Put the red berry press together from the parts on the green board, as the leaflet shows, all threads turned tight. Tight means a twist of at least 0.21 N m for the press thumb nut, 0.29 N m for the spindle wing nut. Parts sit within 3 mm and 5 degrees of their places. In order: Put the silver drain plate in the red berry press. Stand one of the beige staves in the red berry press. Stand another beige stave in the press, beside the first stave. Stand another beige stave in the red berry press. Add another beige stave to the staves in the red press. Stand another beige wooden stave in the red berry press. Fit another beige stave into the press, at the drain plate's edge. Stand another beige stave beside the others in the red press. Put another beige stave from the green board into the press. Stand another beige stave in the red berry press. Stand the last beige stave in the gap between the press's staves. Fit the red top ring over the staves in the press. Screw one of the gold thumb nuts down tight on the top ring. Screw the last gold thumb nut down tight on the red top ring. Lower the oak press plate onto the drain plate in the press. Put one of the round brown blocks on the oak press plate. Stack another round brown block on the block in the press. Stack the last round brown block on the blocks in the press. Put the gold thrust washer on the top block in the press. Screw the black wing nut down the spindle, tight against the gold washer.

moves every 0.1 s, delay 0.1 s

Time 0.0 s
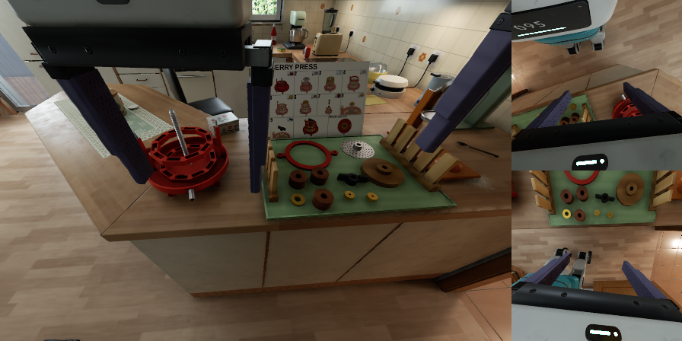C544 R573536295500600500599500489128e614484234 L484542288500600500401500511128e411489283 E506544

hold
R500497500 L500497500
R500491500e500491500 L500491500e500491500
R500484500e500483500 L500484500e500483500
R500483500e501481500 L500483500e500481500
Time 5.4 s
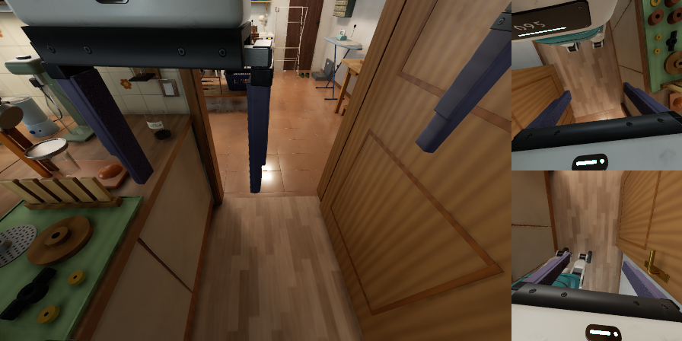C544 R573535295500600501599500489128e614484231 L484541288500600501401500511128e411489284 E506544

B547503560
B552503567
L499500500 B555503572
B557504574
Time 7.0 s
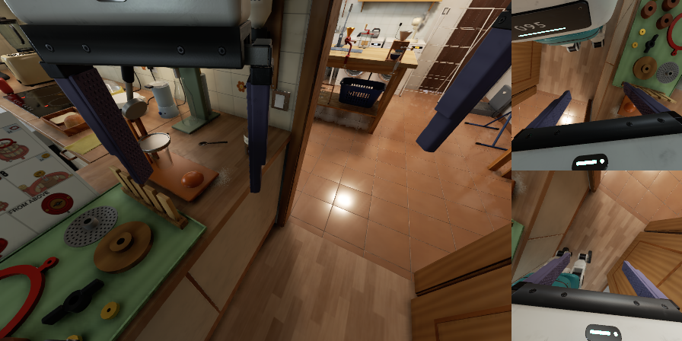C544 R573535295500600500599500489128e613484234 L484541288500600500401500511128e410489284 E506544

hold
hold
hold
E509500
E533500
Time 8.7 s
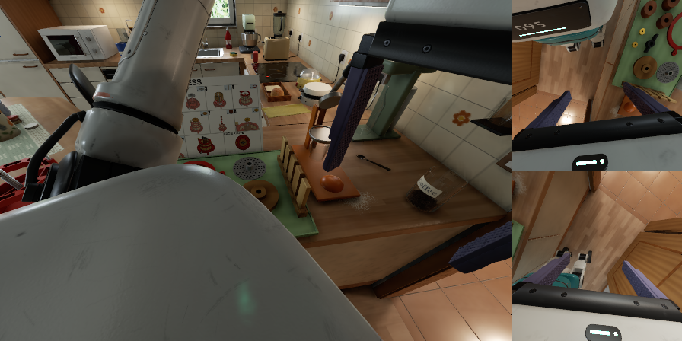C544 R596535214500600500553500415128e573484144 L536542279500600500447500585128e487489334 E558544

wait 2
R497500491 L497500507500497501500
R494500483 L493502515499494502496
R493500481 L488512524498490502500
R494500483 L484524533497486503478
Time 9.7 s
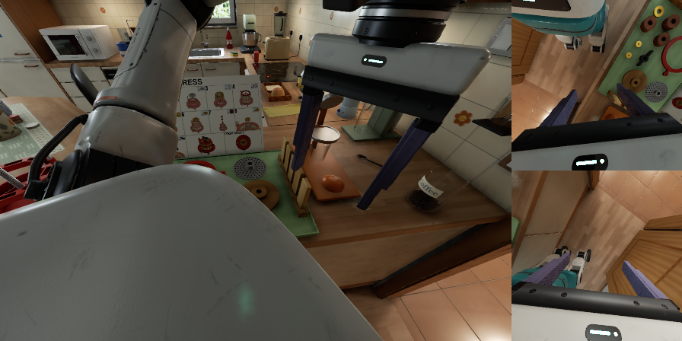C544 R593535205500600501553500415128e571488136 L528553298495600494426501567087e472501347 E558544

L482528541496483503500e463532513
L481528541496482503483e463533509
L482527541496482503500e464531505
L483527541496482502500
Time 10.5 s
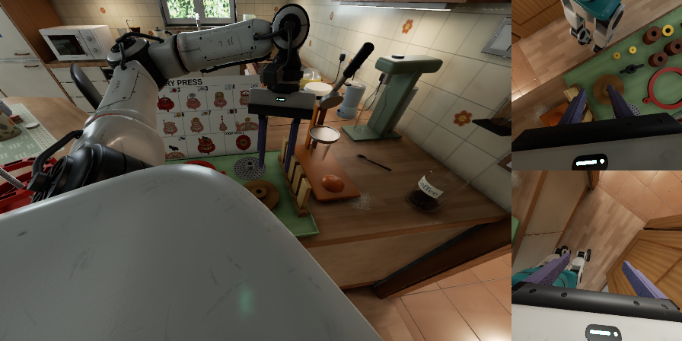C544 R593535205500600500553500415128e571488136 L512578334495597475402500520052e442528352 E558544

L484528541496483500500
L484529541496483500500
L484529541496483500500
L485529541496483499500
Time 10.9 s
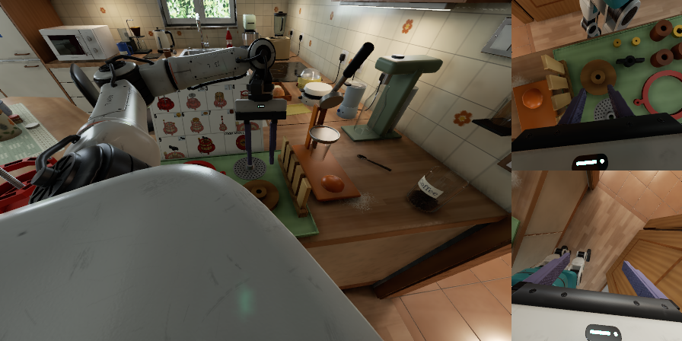C544 R593535206500600500553500415128e571488136 L505591352502594467400500493052e433536350 E558544

L486529538496484499500
L488527534497486499500
L492521525498489499500
R500500499 L495514516499493499500
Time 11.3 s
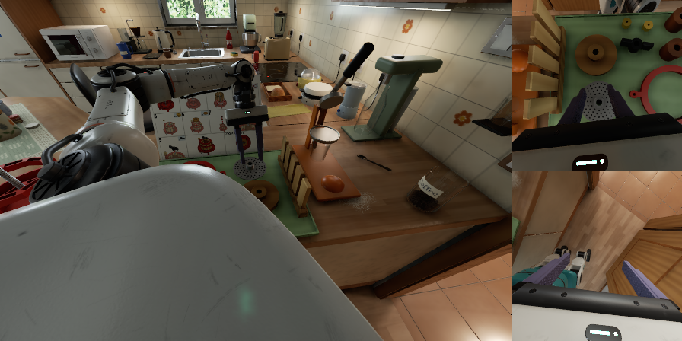C544 R593535205500600500553500415128e571487136 L498603368512592462405500470052e430538349 E558544

L498506508
L500502503501499500500
hold
hold
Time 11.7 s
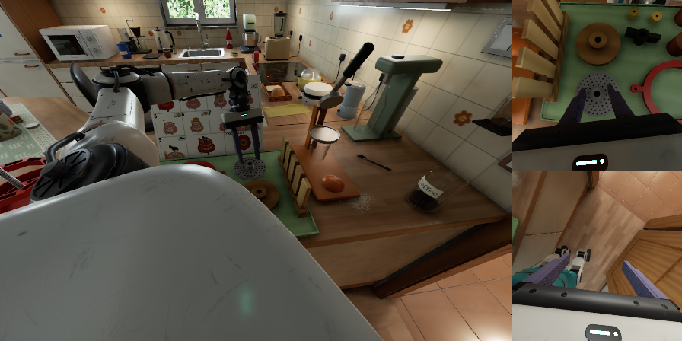C544 R593535205500600500553500415128e571488136 L497607373515591462407500463052e431538349 E558544

L501507500500500500497
L502514500
L501517500
L500515500
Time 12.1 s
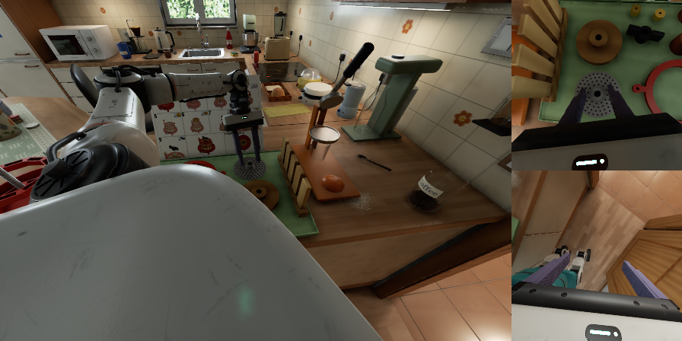C544 R593535205500600500553500415128e571488136 L497610373515591462407500463052e431538349 E558544

L500508500500500500492
L501502500
hold
L500500500500500500476
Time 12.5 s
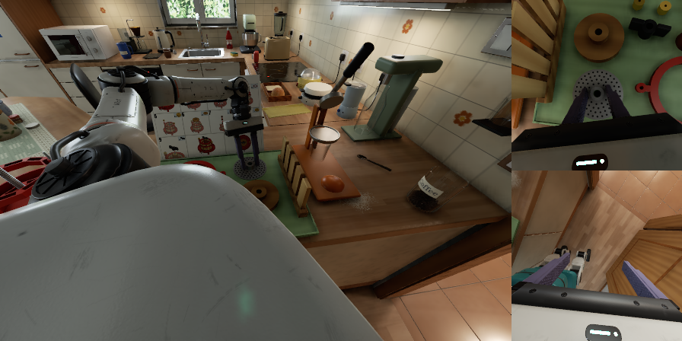C544 R593535205500600500553500415128e571488136 L497614373515591462407500463043e432539350 E558544

hold
hold
hold
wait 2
L499490500
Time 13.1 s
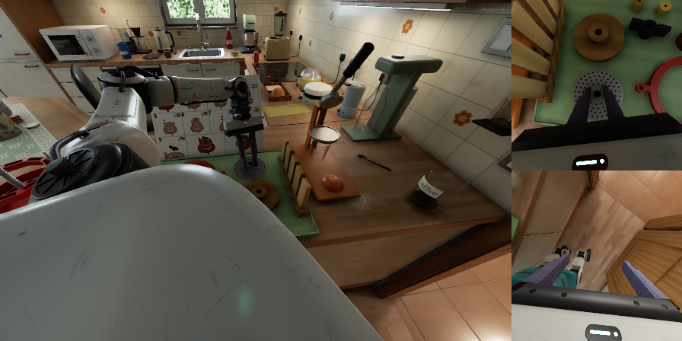C544 R593535205500600500553500415128e571488136 L497614373515591462407500463031e432539350 E558544

L497480501500499500500
L491468503500495500500
L482460506500491500500
L473459508500487499500
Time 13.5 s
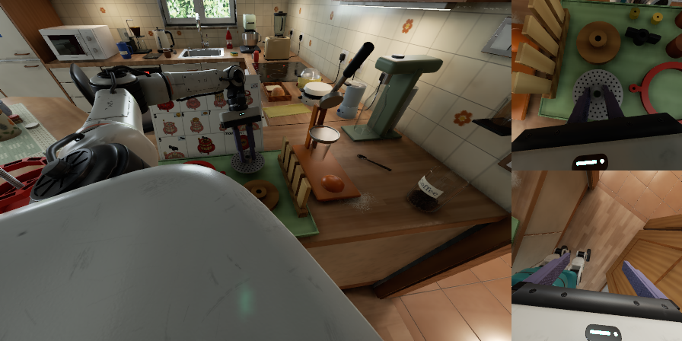C544 R593535205500600500553500415128e571488136 L494604374517592463409500458030e429539348 E558544

Re500500499 L467463510500484500500e478514485
L464466511499483500500
L464468511499483500500
L462471511499482501500
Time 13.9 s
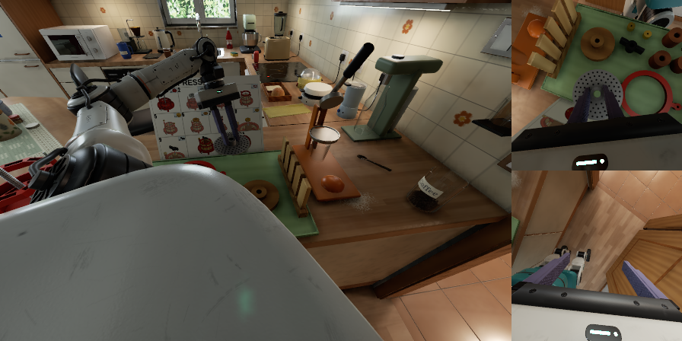C544 R593535205500600500553500415128e571488136 L480589378526591468422500438031e420544342 E558544

L462472512500482500500e487503489
L462473512500482500500e486493489
L462474512500482501500e486486489
R500500500 L462473513500483501500e487480490
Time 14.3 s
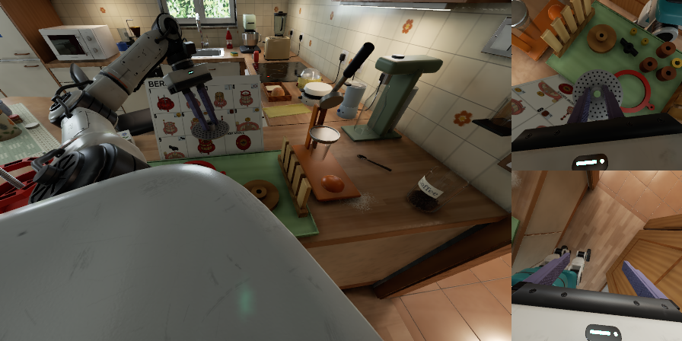C544 R593535205500600500553500415128e571488136 L463577384533591476442500419031e414545337 E558544

Re500500500 L462473513500483500500e488478489
Re500500500 L463473513500482500500e490477489
L463472513500482500500e493475490
L464472512500483500500e496474493
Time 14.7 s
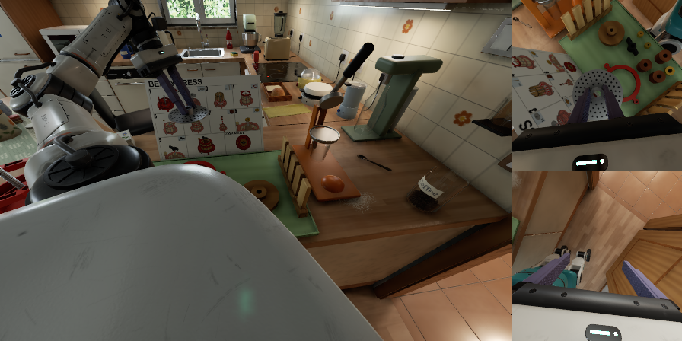C544 R593535205500600500553500415128e571488136 L446565389538591486466500406031e409536332 E558544

L467473511500485500500e499474494
L476479508501489500500e499480494
L485486506501492500500e500487496
L493492503
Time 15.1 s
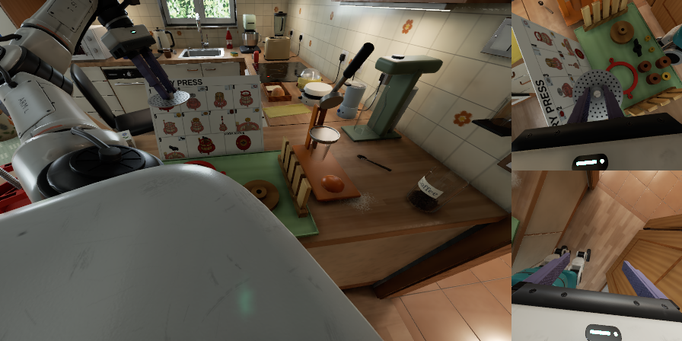C544 R593536205500600500553500415128e571488136 L434555394541591494485500401030e408526330 E558544

hold
L500499500
hold
hold
B500500507
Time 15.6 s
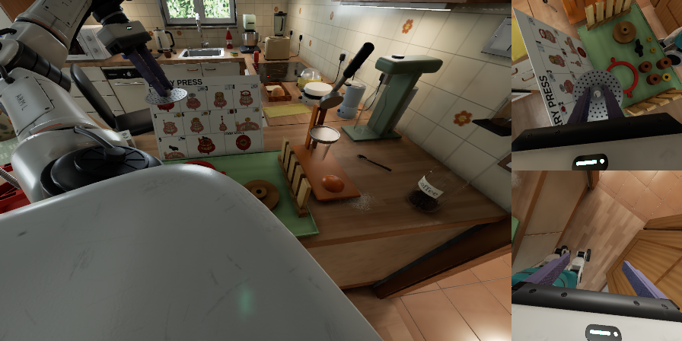C544 R593535205500600500553500415128e571488136 L433554394541591495487500401030e408524330 E558544

B500500519
L498499499 B500500532
B500500544
R500500501 B500500555
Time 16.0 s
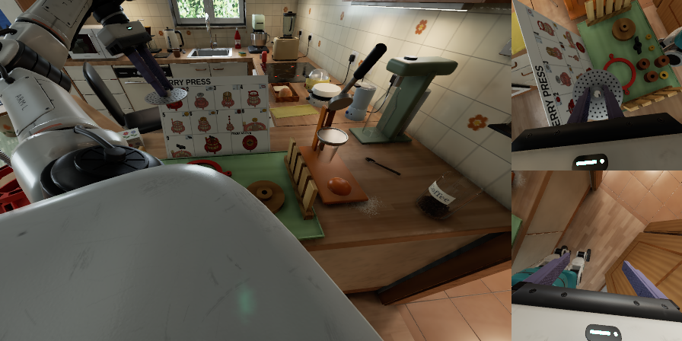C544 R593535205500600500553500415128e571488136 L433554394540591495487500401030e408524330 E558544

L499499500 B500500564
B500500570
L499499499 B500500573
B500500574
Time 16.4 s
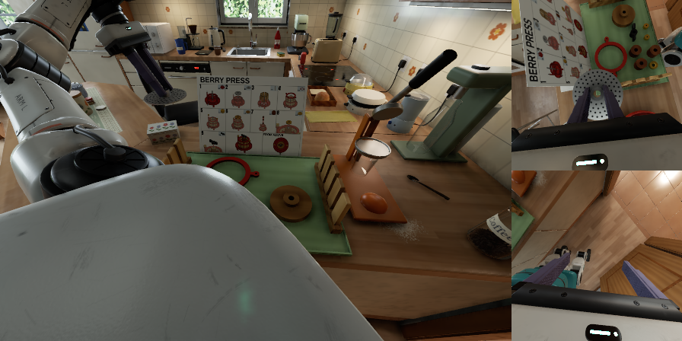C544 R593535206500600500553500415128e571487136 L432554394541591495487500401030e408524329 E558544

B500500572
B500500568
B500500562
B500500554
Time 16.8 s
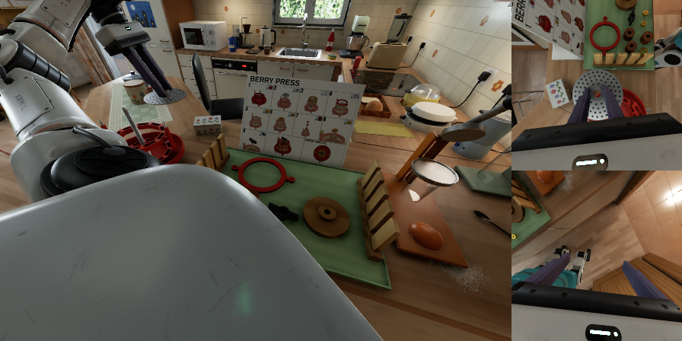C544 R593535206500600500553500415128e571487137 L432554394541591495487500401030e408524329 E558544

R500500499 B500500543
L501498500 B500500531
B500500518
L502499500
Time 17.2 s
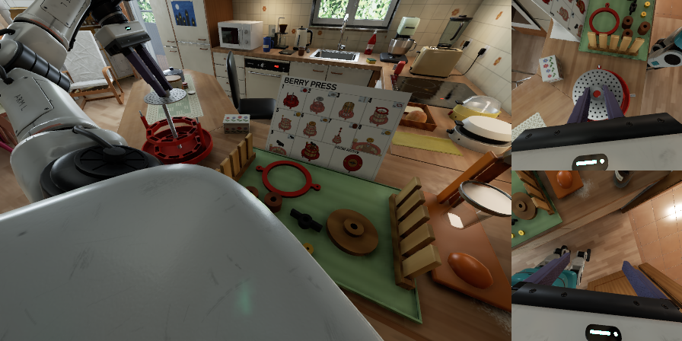C544 R593535206500600500553500415128e571487136 L432554394541591495487500401030e408524329 E558544

R500500498
hold
hold
R500500500
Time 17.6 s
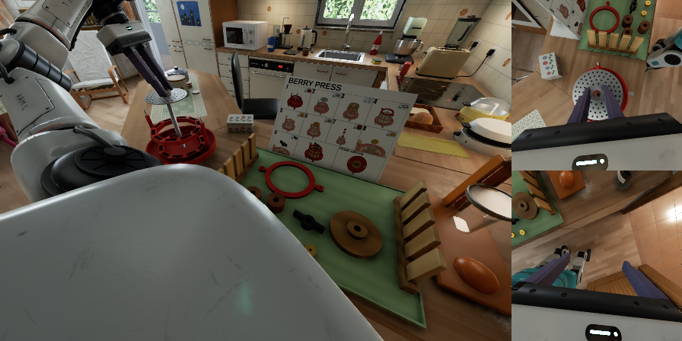C544 R593535205500600500553500415128e571488136 L433554394541591495487500401030e408524330 E558544

hold
hold
L499504499
L498511499e495500494
L498515499e494498492
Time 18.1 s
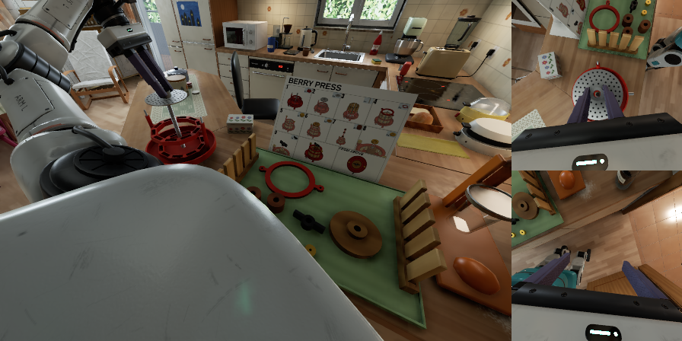C544 R593535205500600500553500415128e571488136 L432556394541591495487500401030e407525329 E558544

L499518499e494495492
L500526499e492500489
L500536500e492505491
L499543500e492511491
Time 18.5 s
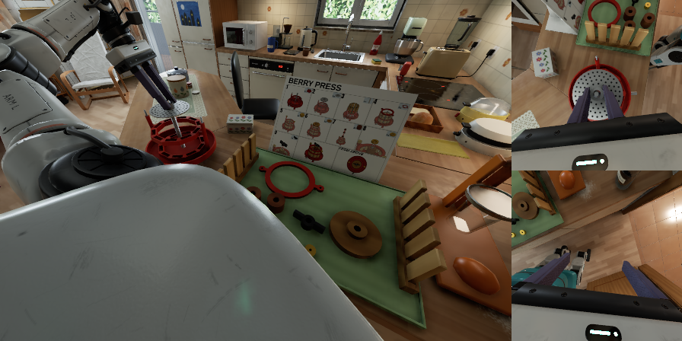C544 R593535205500600500553500415128e571488136 L432567394541591495487500401030e404524325 E558544

L499545500
L500545500
L499545499
L499542499
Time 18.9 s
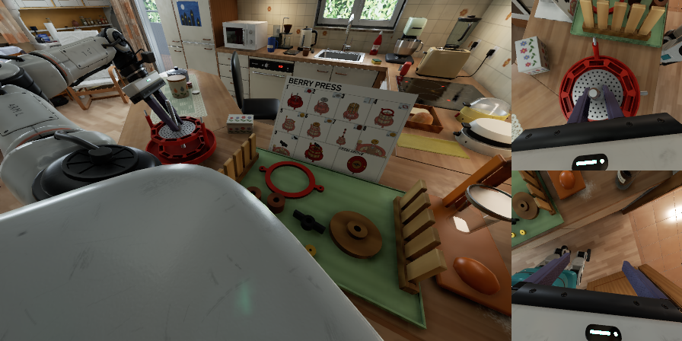C544 R593535205500600500553500415128e571488136 L432588394541591495487500401030e402529323 E558544

L500537500
L500528500
L500518500500500501510
L500508500
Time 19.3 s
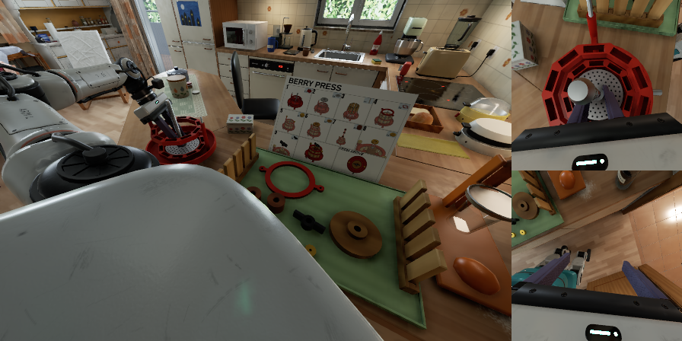C544 R593535205500600500553500415128e571488136 L432603394541591495487500401030e401532323 E558544

hold
hold
hold
hold
L499489499
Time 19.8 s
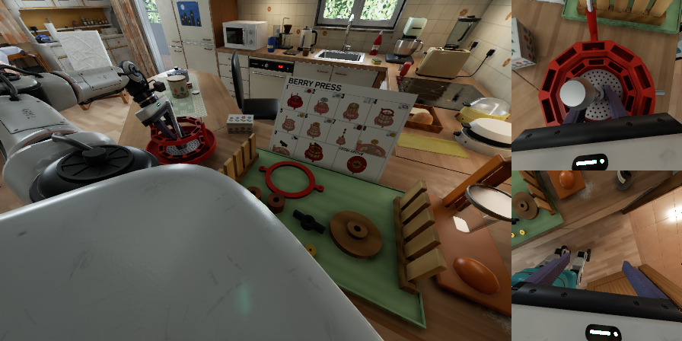C544 R593536205500600500553500415128e571488136 L432604394540591495487500401040e401533323 E558544

L499477499
L500464500
L501454500e501492500
L500448500e503492503
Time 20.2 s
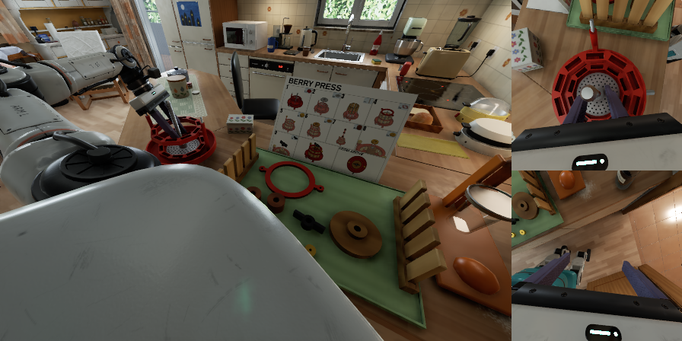C544 R593536205500600500553500415128e571488136 L432592394540591495487500401040e401530323 E558544

L500447500
L501454500
L503464500500498500500
L511479499500494501500
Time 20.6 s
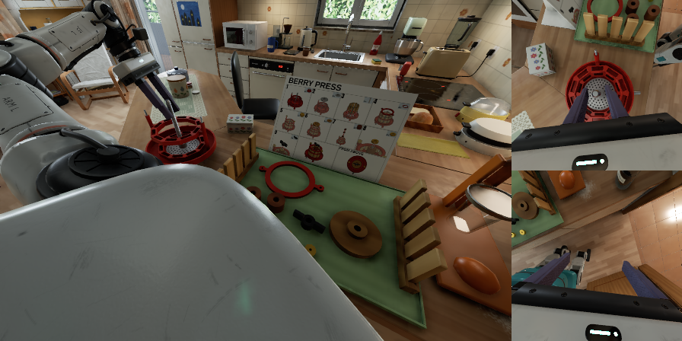C544 R593535205500600500553500415128e571487136 L432570394540592495487500401040e403526324 E558544

L520491498500490503497
L528498497500486505500
L532501497499483506500
L534501497499482505500
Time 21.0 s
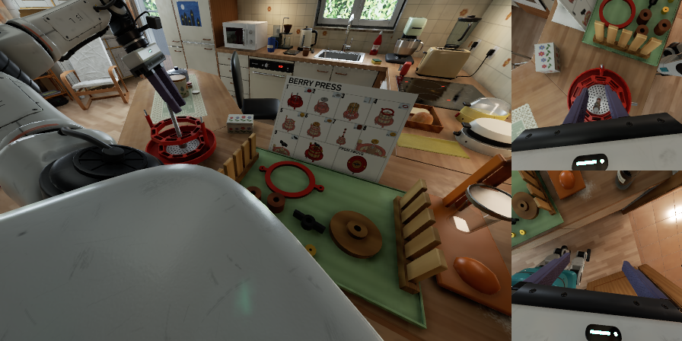C544 R593535205500600500553500415128e571487136 L442567393534594502505500400040e402522321 E558544

L534502497499482505500
L534503496499482505500e505495506
L534505496498482505500
L533508496498482505494
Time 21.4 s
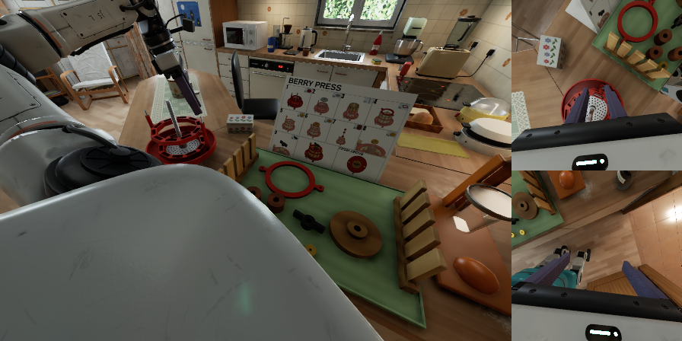C544 R593535205500600500553500415128e571488136 L457568391524597508532500405037e403519322 E558544

L533511496498482505500
L534512495497482505500
L534512495496482505500
L534513495496482504500
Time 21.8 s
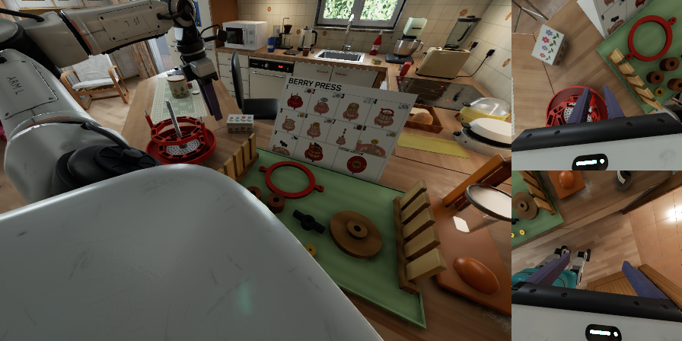C544 R593535205500600500553500415128e571488136 L471573389513599510556500417031e409517329 E558544

L534513495496482504500
L534513494496482504500
L534514494496482504500
L532515495496483503500
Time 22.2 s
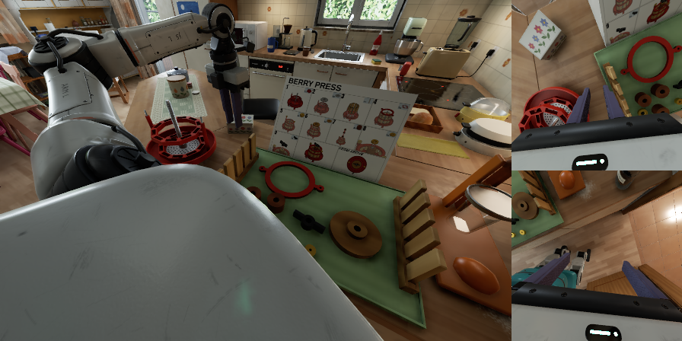C544 R593535205500600500553500415128e571488136 L486578387505600506576500435031e420525341 E558544

L529515495496484502500e540555524
L523511495497488502500e534537515
L516506497498492502500e521515508
L508503498
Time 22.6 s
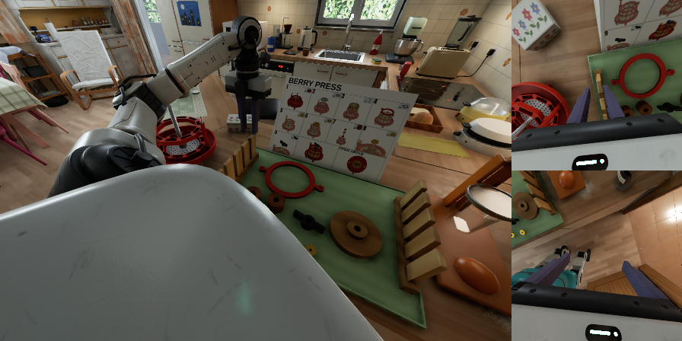C544 R593535205500600500553500415128e571488136 L498584384500600501588500453031e436546351 E558544

hold
hold
hold
L501509501500500499497
L501518501500500499491
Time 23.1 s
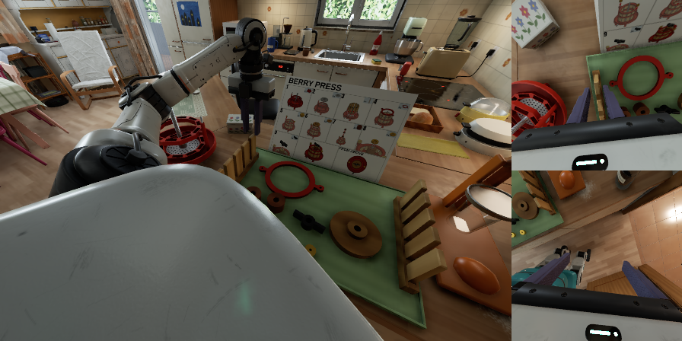C544 R593535205500600500553500415128e571488136 L499584384500600500589500454031e438546352 E558544

L500520500
L500517500
L501511500
hold
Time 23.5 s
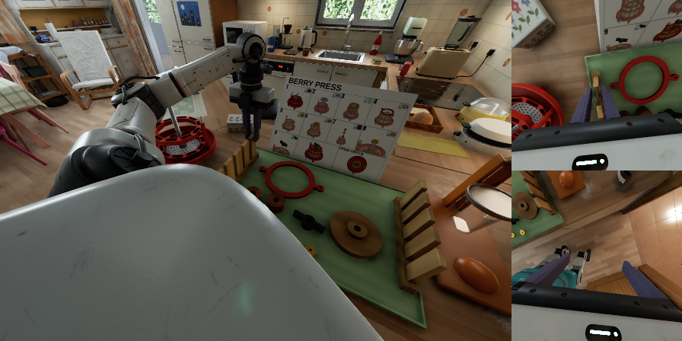C544 R593535205500600500553500415128e571488136 L499592384500600500589500454022e435545351 E558544

L500500500
L500499500500500500477
hold
L500500500
